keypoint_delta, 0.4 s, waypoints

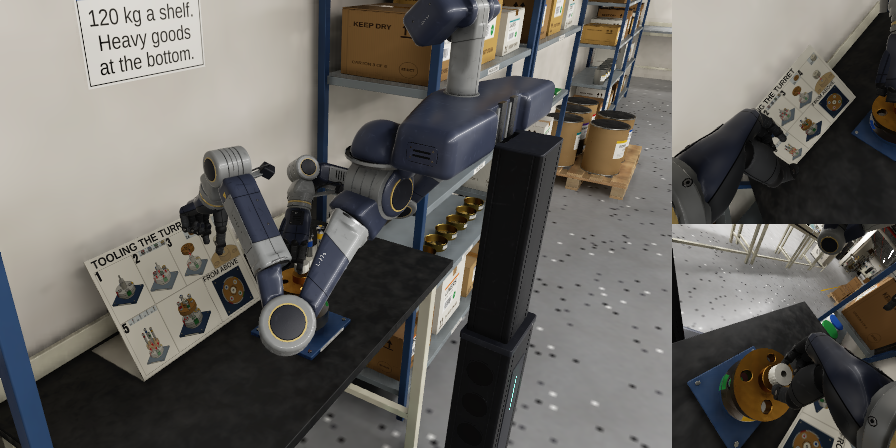R -69 698 1204, 0 100 0, -12 0 -99, 17, tips 14 25 124, 16 70 125, 7 43 71, -10 40 62, -21 39 56. L -244 551 1031, 0 100 0, 64 0 -77, 24, tips 15 -19 125, 15 -74 125, 6 -43 74, -10 -40 66, -21 -39 60. Base. Camera 892, 1 44 90, 100 -2 0

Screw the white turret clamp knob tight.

R499500500516500476487501525t502514497i501487497m500500496r500500496l500501497 L500500499t500501500i500500500m500500499r500500500l500500500
